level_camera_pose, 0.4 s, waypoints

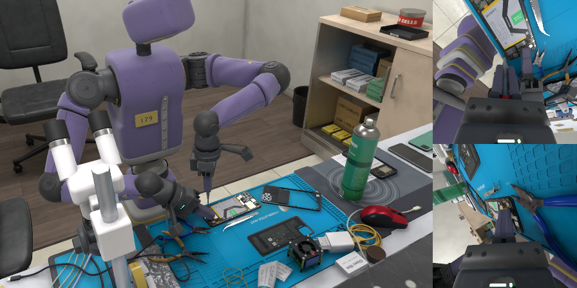R -14 644 692, 79 60 9, -60 80 -7, 0. L -18 586 737, 1 100 0, -13 0 -99, 8. Camera 666, 0 53 85, 100 -1 0
R496661423579560509440580493000 L495647434501600500487500401008

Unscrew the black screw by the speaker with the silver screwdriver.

R497661423579560509440580493000 L495646434500600500489500401000
